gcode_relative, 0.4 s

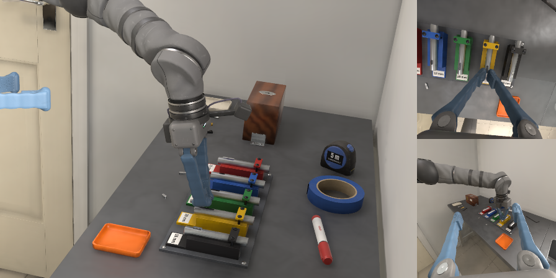R 441 -170 264, 68 73 -7, 73 -67 15, 124. L 711 -50 61, 23 0 -97, 0 -100 0, 3. Camera 886 -983 620, -17 89 -42, 97 22 8

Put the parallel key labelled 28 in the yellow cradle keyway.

T2 G91 G1 X-1.3 Y0.1 Z-10.3 A0.0 B0.0 C0.0 S0.4
